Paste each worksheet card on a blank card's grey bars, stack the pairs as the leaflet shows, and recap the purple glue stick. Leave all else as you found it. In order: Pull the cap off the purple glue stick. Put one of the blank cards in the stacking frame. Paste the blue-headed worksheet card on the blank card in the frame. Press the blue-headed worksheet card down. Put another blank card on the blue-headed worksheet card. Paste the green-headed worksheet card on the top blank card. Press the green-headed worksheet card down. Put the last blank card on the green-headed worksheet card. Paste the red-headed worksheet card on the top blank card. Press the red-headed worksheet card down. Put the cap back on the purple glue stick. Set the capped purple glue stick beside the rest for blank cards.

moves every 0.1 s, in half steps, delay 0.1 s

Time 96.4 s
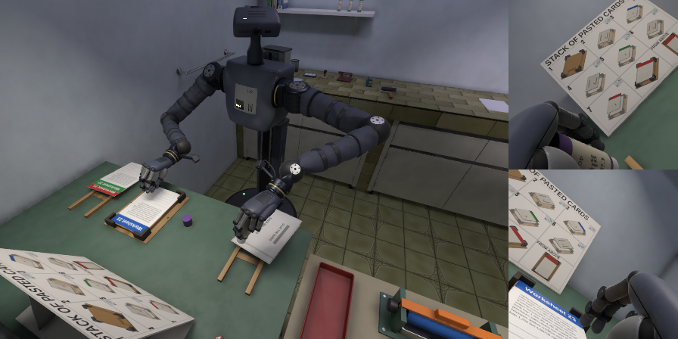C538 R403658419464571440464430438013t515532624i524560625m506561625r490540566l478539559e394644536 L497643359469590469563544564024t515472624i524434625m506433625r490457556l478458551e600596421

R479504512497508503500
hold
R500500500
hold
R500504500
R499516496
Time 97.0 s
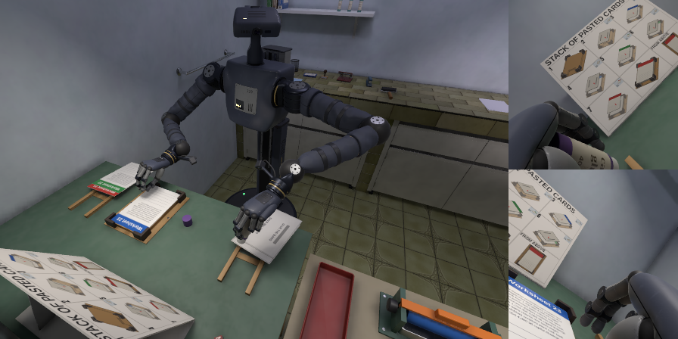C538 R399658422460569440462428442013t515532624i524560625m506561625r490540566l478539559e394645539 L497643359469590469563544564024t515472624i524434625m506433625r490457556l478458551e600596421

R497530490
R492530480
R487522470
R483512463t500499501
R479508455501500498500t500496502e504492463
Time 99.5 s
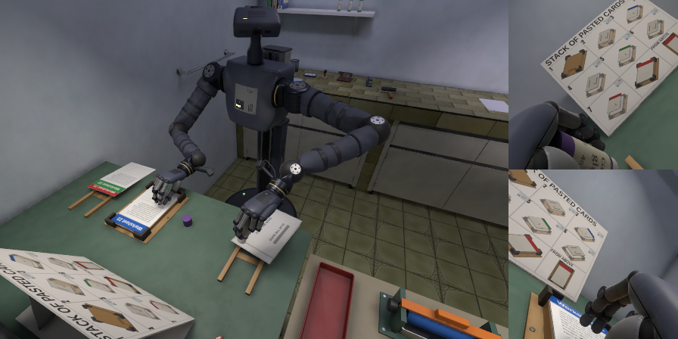C538 R419662410460569439462427443015t518531625i524560625m506561625r490540566l478539559e407652524 L498643359469590469563544564023t515472624i524434625m505433625r490457556l478458551e600596421

R507454523496512507500t498492499
R507480528492522512500t500506498 Lm500505499
R511496531489526515500t501512498
R511496531487528514500t501511499e532520492 Lt501488497
R511498531487528514500e534518488 Lt500489497m500506498
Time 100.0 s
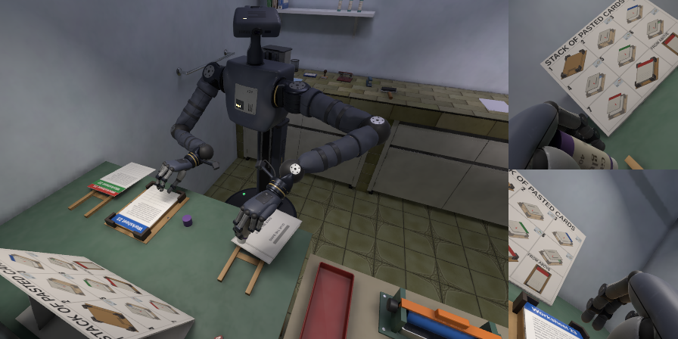C538 R421654417448563442460422452028t515522625i524565625m506565625r490540566l478539559e410655524 L497643359469590469563544564023t515472624i524434625m505433625r490457556l478458551e600596421

R509498530486528516500e534516488
R509500530486528516500
R509498530487528514500
R509498529489526513500
R508498526489524513500
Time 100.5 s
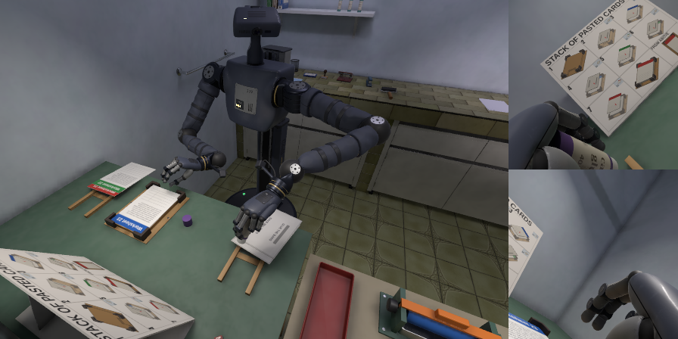C538 R422653426426547451462412473022t515528624i524565625m506565625r490540566l478539559e419659521 L497643359469590469563544564023t515472624i524434625m505433625r490457556l478458551e600596421

R504500520492520510500
R502500513494514506500e520510496
R502500507e515508501
R501500503499502502500 Lt501488497i499506499
hold
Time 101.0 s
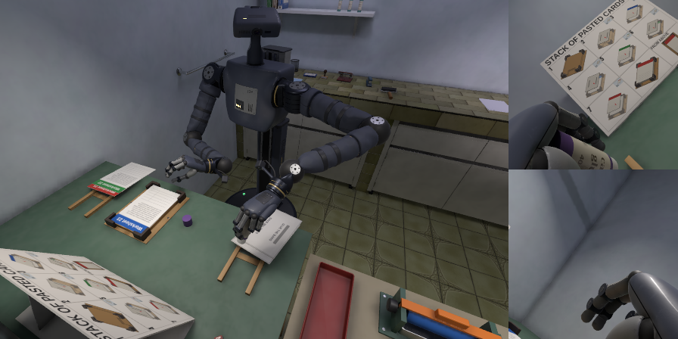C538 R423652431416538461466407484022t515528624i524565625m506565625r490540566l478539559e425662520 L497643359469590469563544564023t515472624i524434625m505433625r490457556l478458551e600596421

hold
Li499506498
hold
Lt501490497 B500500502
B499500509
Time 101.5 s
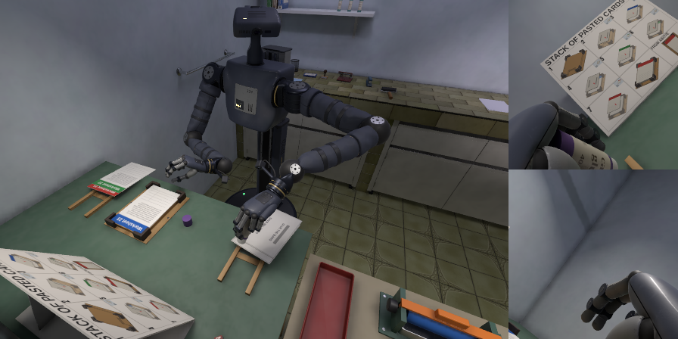C538 R423652431416537461466407484022t515528624i524565625m506565625r490540566l478539559e425662519 L497643359469590469563544564023t515472624i524434625m505433625r490457556l478458551e600596421

Lt501488497 B497500520
B495500532
R504498501 L506498502t502485496i499507498m500507497 B494500542
B493500550
R503500499 Lm500507498 B492500558
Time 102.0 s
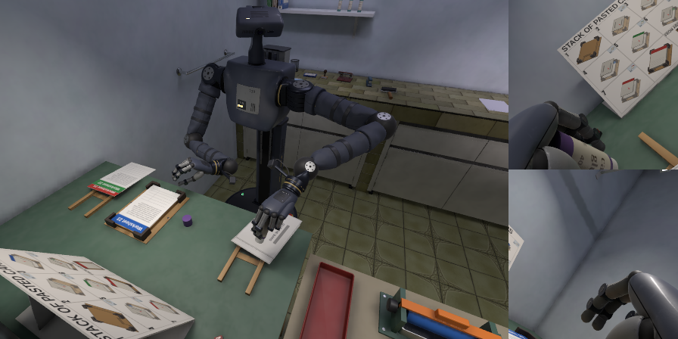C538 R434652425420537454468407481022t515528624i524565625m506565625r490540566l478539559e427662513 L514643359472590466557544569023t515472624i524435625m505434625r490457556l478458551e611596431

L500500500m500506498 B491499565
B490499571
L504498501 B490499575
L501498503 B489499578
B489499580
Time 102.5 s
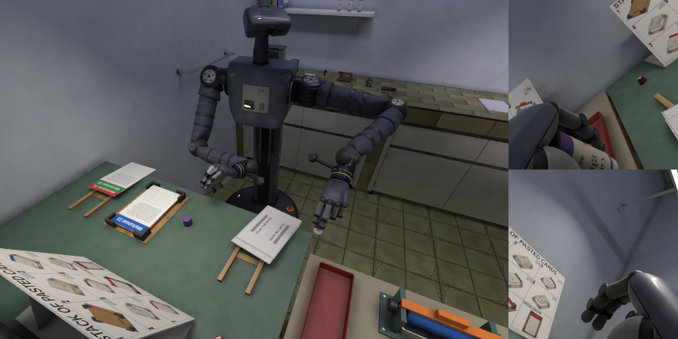C538 R465652413434537435473407474022t515528624i524565625m506565625r490540566l478539559e437662497 L559643369481590461539544581023t515472624i524435625m505434625r490457556l478458551e635596463

B489499580
B489499579
B489499576
B490499572
B491499566
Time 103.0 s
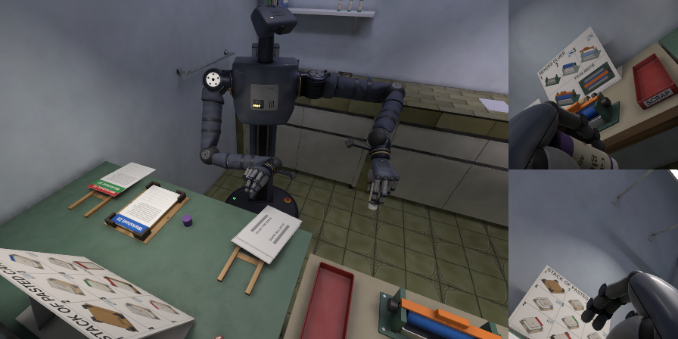C538 R505652410455537419482407467022t515528624i524565625m506565625r490540566l478539559e454662482 L608643396493590457513544589023t515472624i524435625m505434625r490457556l478458551e653596508

Lt501486496 B492499559
B493499551
B494499543
R498500499 L496500499 B495500533
B497500522
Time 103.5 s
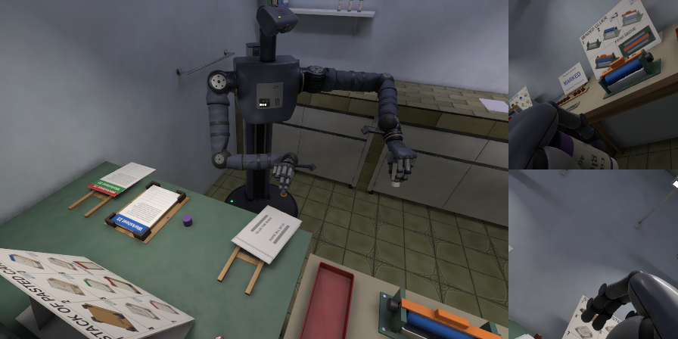C538 R533652415474537411489407464022t515528624i524565625m506565625r490540566l478539559e468662474 L637643423503590456494544590023t515472624i524435625m505434625r490457556l478458551e657596542

R496500499 B498500512
L497498495
hold
R498500499
hold
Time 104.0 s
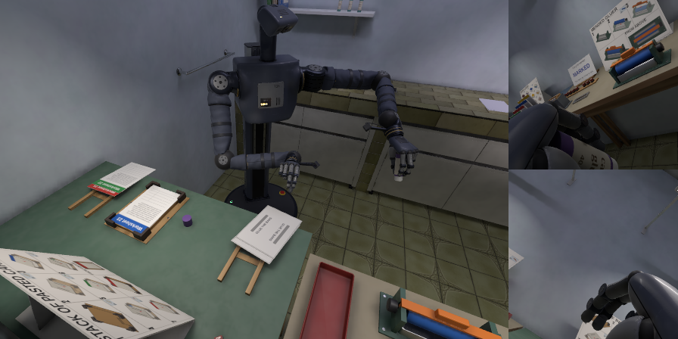C538 R539652417478537410491407464022t515528624i524565625m506565625r490540566l478539559e470662473 L641643429505590457490544589023t515472624i524435625m505434625r490457556l478458551e657596548

hold
R500512500493502502500
R499528497486506504500e511510517
R499544497478510507500e519516530
R499556497473514510500e530510525
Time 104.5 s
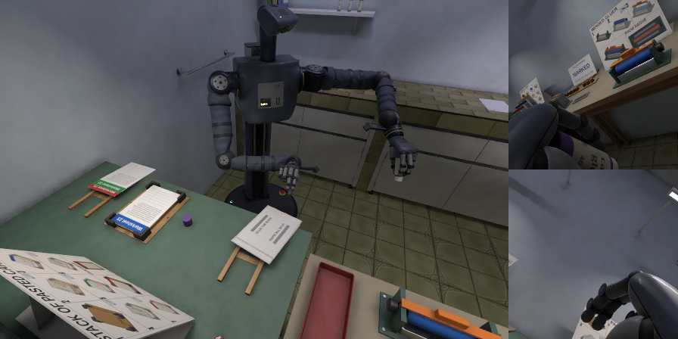C538 R538656416474531408492405471022t515528624i524565625m506565625r490540566l478539559e471662475 L641643429505590457490544589023t515472624i524435625m505434625r490457556l478458551e657596548

R499562496469514511500e541500510
R498562493469514511500e551494505
R495556490471514509500
R492548485478510507500
R486530472488506504500
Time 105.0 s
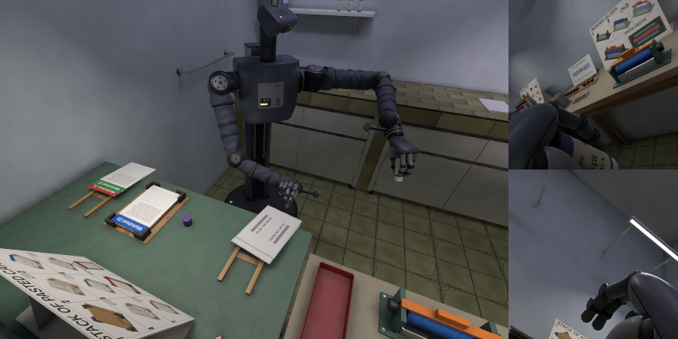C538 R537671414461502408499400498022t515528624i524565625m506565625r490540566l478539559e483663479 L641643429505590457490544589023t515472624i524435625m505434625r490457556l478458551e657596548

R482512460495504503500
R481504458
R483500463500500500500
R488500479
R496500492
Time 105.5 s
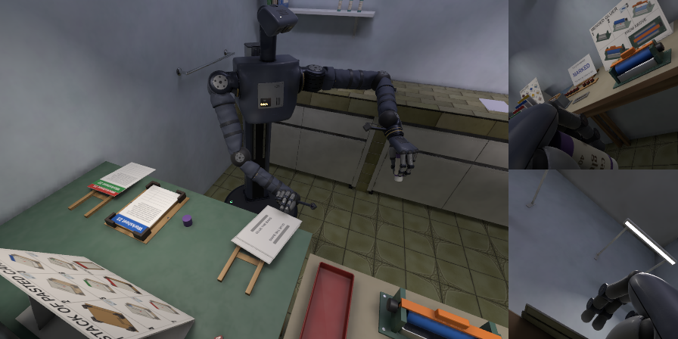C538 R532673405459497409501400503022t515528624i524565625m506565625r490540566l478539559e488660477 L641643429505590457490544589023t515472624i524435625m505434625r490457556l478458551e657596548

hold
Rt500503500i500497500m500496500
Rt500504500i500496500m500495500
Rt500504500i500496500m500495500
Rt500504500i500496500m500495500
Rt500504500i500496500m500495500
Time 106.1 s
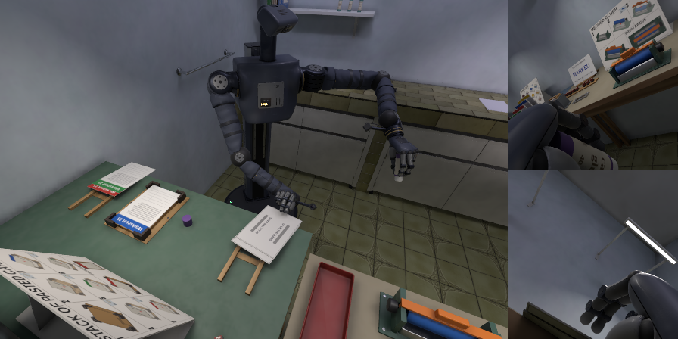C538 R532673404459497409501400503015t515531624i524562625m506561625r490540566l478539559e488660477 L641643429505590457490544589023t515472624i524435625m505434625r490457556l478458551e657596548

Rt500504500i500496500m500495500
Rt500505500i500495500m500495500
Rt499505500i500495500m500495500
Rt499505500i500495500m500495500
Rt500505500i500495500
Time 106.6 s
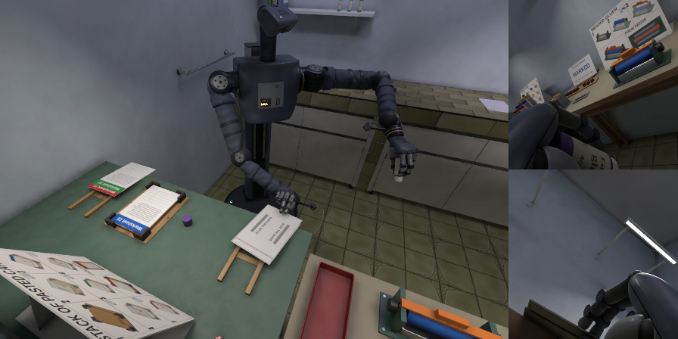C538 R532673404459497409501400503002t515537625i524555625m507554626r490540566l478539559e488660477 L641643429505590457490544589023t515472624i524435625m505434625r490457556l478458551e657596548

Rt501507498i499498499m499497498r500500499
Rt502514495i498496498m499494496r500500497l501500498
R499496502t502520491i497493496m499491494
R503484510t502518492r500500497l501500497
R506470515t502518493i498491497m499489495r500500497
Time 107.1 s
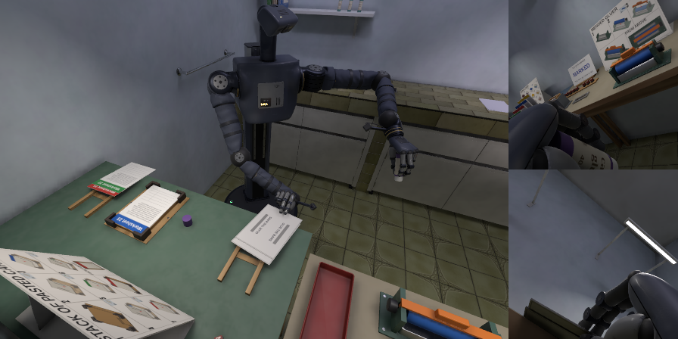C538 R532673405459497409501400503000t515540624i523553625m506553625r490540564l479540558e488660476 L641643429505590457490544589023t515472624i524435625m505434625r490457556l478458551e657596548

R504456512t502518493l500500498
R504442508r500500497l500500498e465506497
R501426503500494500500e454514505
R497418501502486501500r500500497l500501498e442510497
R496434501502476501500
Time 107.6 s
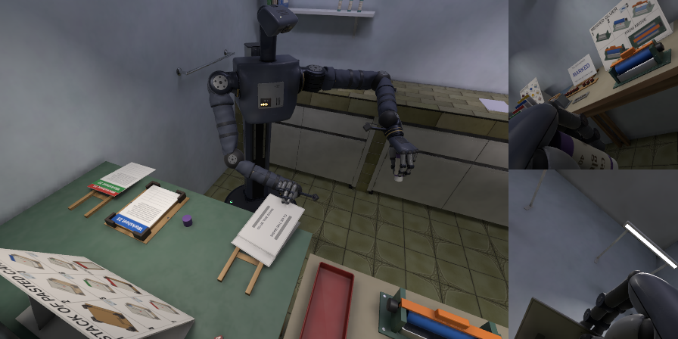C538 R534660407460498408501400502000t515540624i523552625m506551626r490540560l479540555e479662476 L641643429505590457490544589023t515472624i524435625m505434625r490457556l478458551e657596548

R495460503503468499500r500501497l500501498
R495476503504464499500
R497480503504462501500
R497480503504462501500r499501499l500501499
R497478501504462499500
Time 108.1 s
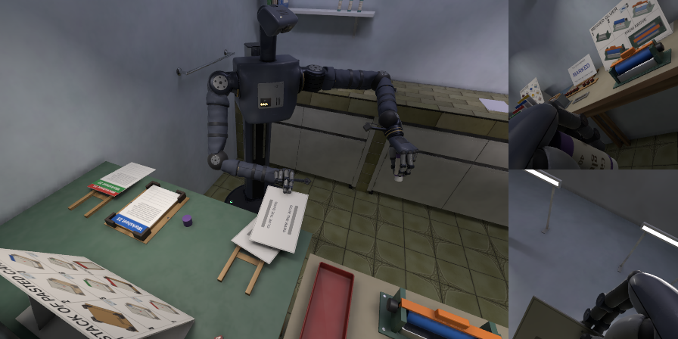C538 R534648407488502401501400498000t515540624i523553626m506551626r490541557l478541552e461661473 L641643429505590457490544589023t515472624i524435625m505434625r490457556l478458551e657596548

R497478501504464499500
R497478501504464499500r500502499 Lt500486496i498507498m501506498
R497478501504462499500
R496478499504462499500
R496478499504464499500
